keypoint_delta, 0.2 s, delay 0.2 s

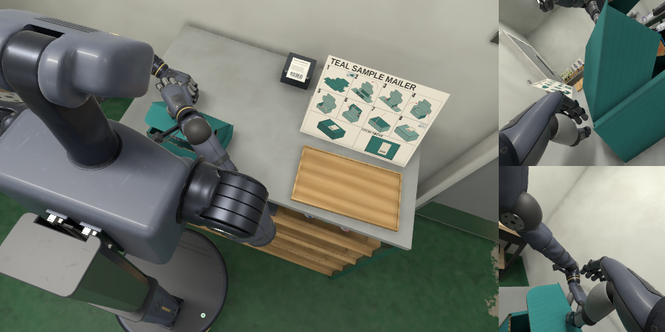R -177 804 632, -29 80 53, -39 -60 70, 76, tips 15 0 124, 21 91 126, 4 91 125, -12 92 122, -28 93 108. L -135 977 762, 44 87 -24, -76 50 42, 11, tips 16 -34 125, 21 -59 126, 4 -60 126, -13 -60 122, -28 -62 109. Base. Camera 1856, 8 88 46, 100 -10 0

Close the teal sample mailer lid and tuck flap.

R503450507499496506507500501t499501501i500500500m500500500r500501500l500500500 L501500501497502501504497498t500500500i500500500m500500500r500500500l500500500
